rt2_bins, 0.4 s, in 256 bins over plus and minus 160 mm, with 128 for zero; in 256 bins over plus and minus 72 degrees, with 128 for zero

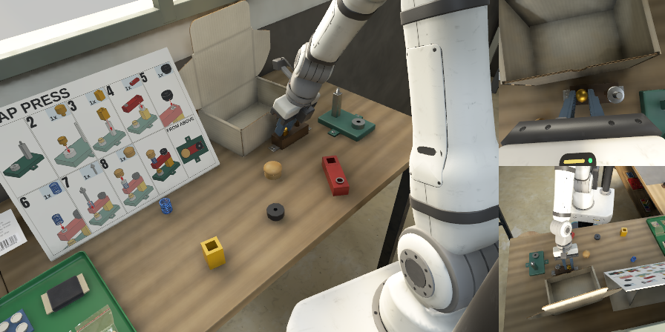R 579 9 49, 38 14 -91, 34 -94 0, 23. Camera -126 335 593, 72 -23 -65, -36 -93 -7

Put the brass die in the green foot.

0 126 118 162 128 128 124 226
